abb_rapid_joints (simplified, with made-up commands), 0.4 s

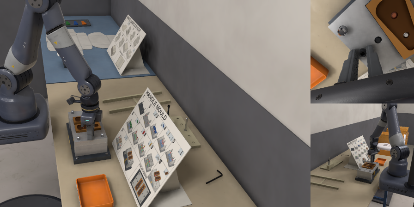R joints 35 31 115 0 34 167, 326 -186 107, 0 0 -100, 38 93 0, 17. Torso joints 595. Base. Camera 159 -1294 899, 32 81 -49, 94 -32 7
MoveAbsJ [35.1,31.4,115.1,0.2,33.6,167.0], v10, fine, tool0;
g_MoveTo 17.1;
Set_torso [594.9];
Set_base [0.0,0.0,0.0];

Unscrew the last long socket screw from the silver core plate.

MoveAbsJ [34.9,31.4,115.0,0.1,33.8,143.9], v10, fine, tool0;
g_MoveTo 0.1;
Set_base [0.1,0.1,0.0];
